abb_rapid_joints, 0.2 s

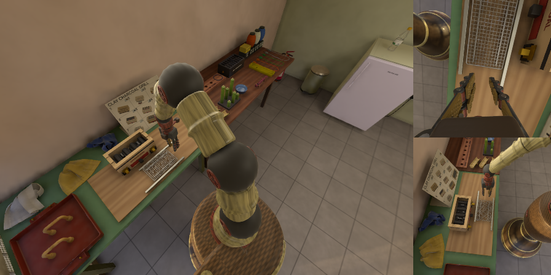R joints 6 21 36 91 0 33 -116, 580 -58 95, 0 0 -100, 94 34 -1, 34. Torso joints 252. Base. Camera 34 143 953, 43 -38 -82, -66 -76 0
MoveAbsJ [6.0,21.1,35.5,90.7,-0.4,32.7,-115.6], vmax, fine, tool0;
g_MoveTo 34.2;
Set_torso [252.1];
Set_base [0.0,0.0,0.0];

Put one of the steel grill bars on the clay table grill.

MoveAbsJ [5.8,21.8,35.8,90.3,-0.4,32.2,-115.4], vmax, fine, tool0;
g_MoveTo 58.2;
Set_base [-0.1,-0.1,0.0];
